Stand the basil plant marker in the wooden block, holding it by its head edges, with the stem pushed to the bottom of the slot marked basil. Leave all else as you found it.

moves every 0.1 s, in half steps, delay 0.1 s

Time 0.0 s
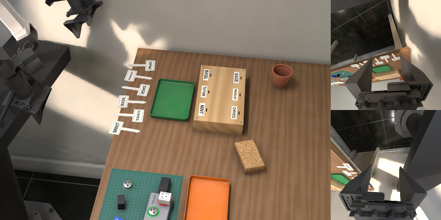C544 R398798549519593530408507538075 L431789651542590487545492589075

hold
L521500486498488495500
L553500462496470487500
L584502430494456481500
L607502404490452475500
L616504386489452472500
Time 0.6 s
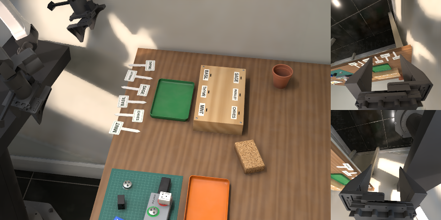C544 R398798549519593530408507538075 L436790644545589488540493591075

L617506378487454473500
L616510372487456473500
L614516371486460475500
L609524369487462478500
L605532371488464480500
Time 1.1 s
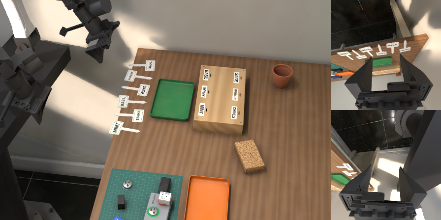C544 R398798549519593530408507538075 L453794619554584491524495597075

L598538377488466483500
L589546381490470484500
L574548396491476487500
L557546417
L539538446496486494500
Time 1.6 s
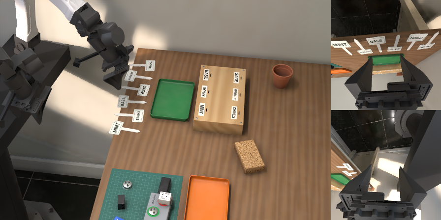C544 R398798549519593530408507538075 L467804596559581495511498599075

L522528471499492497500
L511518488
hold
hold
hold
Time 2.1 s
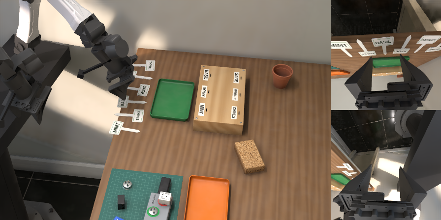C544 R398798549519593530408507538075 L470809591559580497508498600075

hold
L505512494496498498500
L505524489493500496500
L505536485491500496500
L506544483
L509542482491500496500
L510538485492500498500
